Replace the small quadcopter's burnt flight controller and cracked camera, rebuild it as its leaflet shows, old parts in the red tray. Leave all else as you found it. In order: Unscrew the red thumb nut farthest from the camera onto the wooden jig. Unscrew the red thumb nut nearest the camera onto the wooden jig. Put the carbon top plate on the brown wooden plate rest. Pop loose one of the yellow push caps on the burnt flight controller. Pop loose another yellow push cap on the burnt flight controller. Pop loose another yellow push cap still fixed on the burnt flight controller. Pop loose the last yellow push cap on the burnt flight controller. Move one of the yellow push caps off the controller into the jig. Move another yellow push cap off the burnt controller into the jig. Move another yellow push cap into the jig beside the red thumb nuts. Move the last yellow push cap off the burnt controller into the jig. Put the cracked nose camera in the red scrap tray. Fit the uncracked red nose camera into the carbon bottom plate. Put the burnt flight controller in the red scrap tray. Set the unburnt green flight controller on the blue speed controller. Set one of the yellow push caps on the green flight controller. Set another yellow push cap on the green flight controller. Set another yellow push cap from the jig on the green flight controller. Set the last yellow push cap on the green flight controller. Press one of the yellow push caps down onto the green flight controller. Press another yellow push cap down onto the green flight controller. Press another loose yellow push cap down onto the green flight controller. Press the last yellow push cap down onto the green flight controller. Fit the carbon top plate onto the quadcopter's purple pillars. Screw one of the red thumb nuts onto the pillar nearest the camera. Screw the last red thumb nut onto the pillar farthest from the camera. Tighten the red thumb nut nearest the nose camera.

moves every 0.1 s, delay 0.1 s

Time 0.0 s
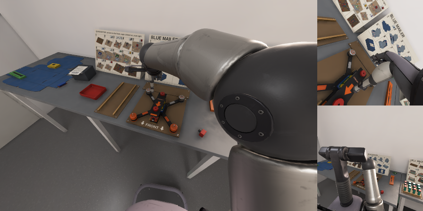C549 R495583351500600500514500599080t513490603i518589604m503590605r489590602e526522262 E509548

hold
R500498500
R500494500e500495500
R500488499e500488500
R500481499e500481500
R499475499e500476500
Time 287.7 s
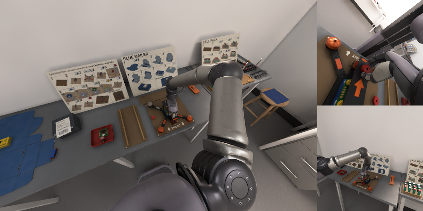C556 R524652331500600499510500401018t513523604i520555605m506553605r491534552e553560312 E478555

R500499499501547499500
R500499499501563499500r500500498
R500499499500573500500
R500499499500579500500t503512497i499493498m499495498r500501498
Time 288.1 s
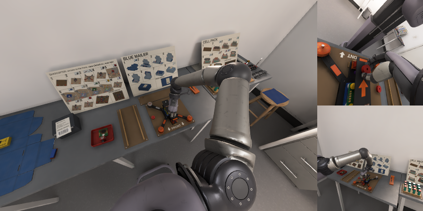C556 R524652331500600501471501404018t511523604i520554605m506553605r491534550e560560310 E478555

R499499499500581501500t504514496m499494498r500501498
R499499498500581501500t504515496i499492498
R498498498500581501500r500501499
R498498498499581502500t505514496i498492498r500501499
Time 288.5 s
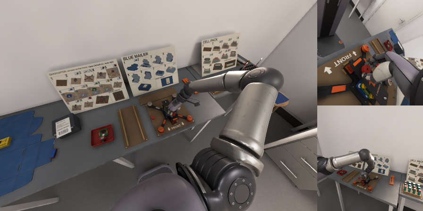C556 R524652332501600501409501458017t511524604i521554605m505553605r491535548e576558301 E478555

R498498498500582502500
R498498498500582501500
R499498498500582500500e484477502
R499499499500581500500
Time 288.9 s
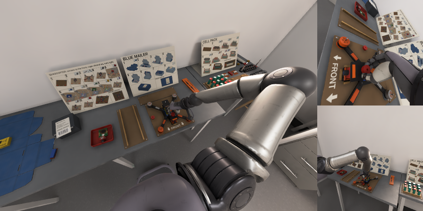C556 R522652332500600500409500542017t511522604i520553605m505551605r491536547e580551294 E478555

R501499499500581499500
R501500498500581499500
R501500498500581498500
R500499498500581498500
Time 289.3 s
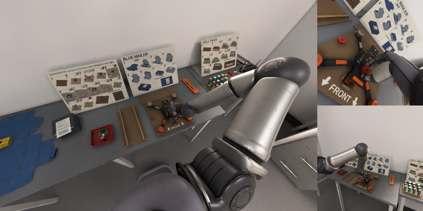C556 R523652333498600500474500597017t511522604i520553605m505551605r491536547e573548299 E478555

R499499497500581498500e457517530
R498499497500581498500
R498499498500581499500
R497499498500580499500t506516496i499494498m500496499
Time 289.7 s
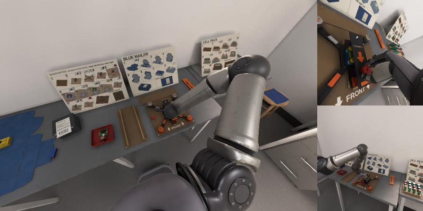C556 R524652332499600500557501582017t511522604i520553605m505551605r491536547e561553308 E478555

R497498498500580499500
R497498498500581499500
R497499499500581499500
R497499499500581500500
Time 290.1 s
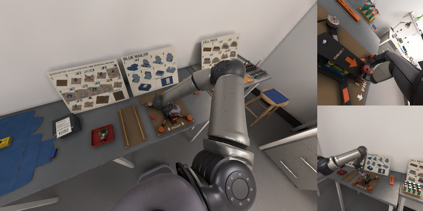C556 R524652332500600500599500511017t512523604i520554605m505552605r491536547e552558312 E478555

R498499500500581500500
R498499500500579500500t504511497i499494498m500496498
R499499500500571500500t501504499i500498499m500499499
R499498500500556500500t500499500i500501500m500501500
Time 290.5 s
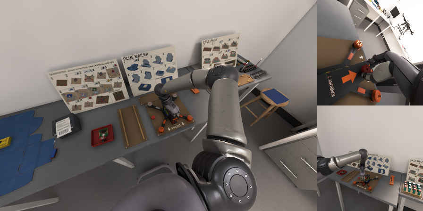C556 R524652331500600500573500432017t512523604i520554605m505552605r491536547e553564313 E478555

R499498500500525500500t500498500i500502500m500502500
R499498499500493500500t501497500i500503500m500503500
R498499499500462500500t501496500i500504500m500504500
R499499499500440500500t501495500i500505500m500507500r500499504
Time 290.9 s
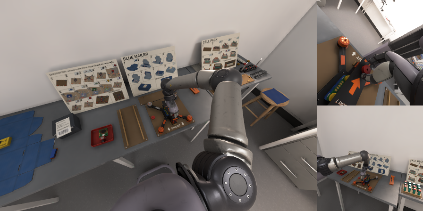C556 R524652332500600500541500409022t512520604i520556605m505555605r491536547e556566313 E478555

R499499500500428500500t500498500r500498505
R499499500500422500500r500498506
R499499500500420499500t500501500r500499504e497483497
R499499499500420499500m501500500r500500503
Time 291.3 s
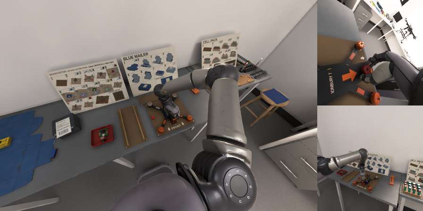C556 R524652332499600500589501455032t512517604i520561605m505561606r491534552e552562313 E478555

R498499499500420499500r500500502
R498499499500420500500
R498499499500420500500
R498498498500419500500
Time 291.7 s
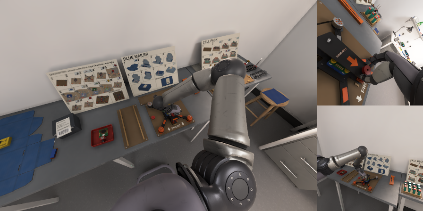C556 R524653332500600500592500539031t512518604i520561605m506561606r491534555e554557311 E478555

R498498498500419500500e543485475
R497498497500419500500
R497499497500420500500
R497499497501420500500
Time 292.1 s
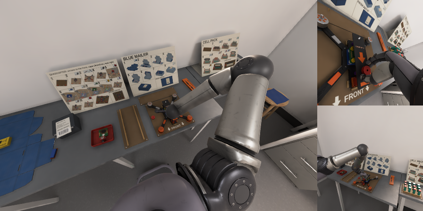C556 R524652332500600499530501595031t512518604i520561605m506561606r491534555e565551305 E478555

R498499497501419500500
R499500497501419500500
R501500497500419499500
R503500498500419499500
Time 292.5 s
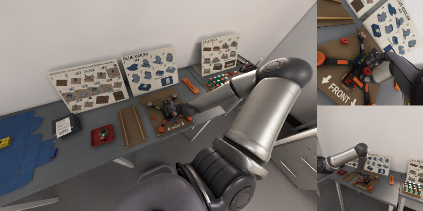C556 R522652332499600500447499585031t512518604i520561605m506561606r491534555e576548296 E478555

R503500499500419499500e512525502
R504500500500419499500
R503499501500420500500
R502499502500420500500
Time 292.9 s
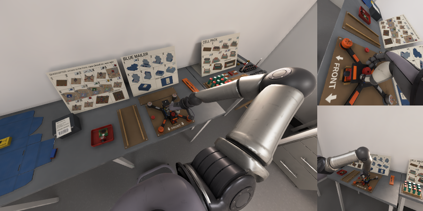C556 R522652331500600500401500514031t513517605i520561605m506561606r491534555e580554295 E478555

R501499501499420500500
R500499500499420500500
R499499499499420500500
R498499499499422500500t500504500i500495500m500495500
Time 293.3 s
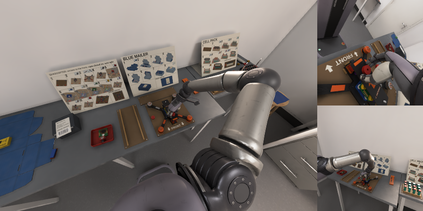C556 R524652332501600501425501434031t512517604i520561605m506561606r491534555e571560304 E478555

R498499499499430500500t500505500m500494500
R499499499499443500500t500505500i500494500m500494500
R499499499499463500500t500504500i500494500m500494500
R499498499499480500500t500499500i500494500m500494500
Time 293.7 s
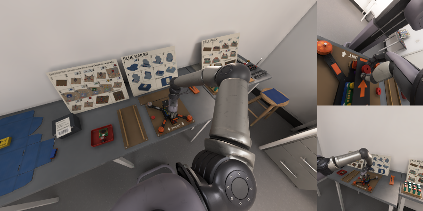C556 R524652331500600501493501400022t513521605i520556605m506556606r491534555e557561311 E478555

Rt500504499i499498499m500498499
Rt500510497i499497498m499497497r500500498
Rt500516496i499495498m499495497
Rt500515496i499494498r500500497
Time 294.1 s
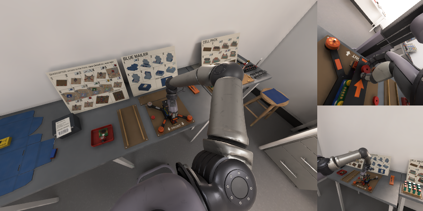C556 R524652331500600500510500401020t513522604i520555605m505554605r491534555e554561312 E478555

Ri499493498m500493497
Rr500500498
Rr500500498
R499498498t499513496r500500498
hold
Rm500493498r500501498
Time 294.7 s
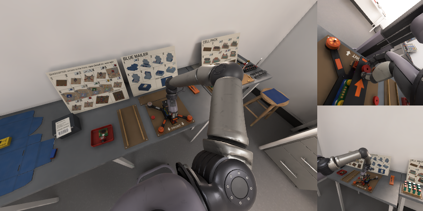C556 R523652331500600500510500401018t513523604i520554605m505554605r491534550e554561312 E478555

hold
hold
R499498498500513500500t499514496r500501498
R499498498500528500500
R500498498501548500500
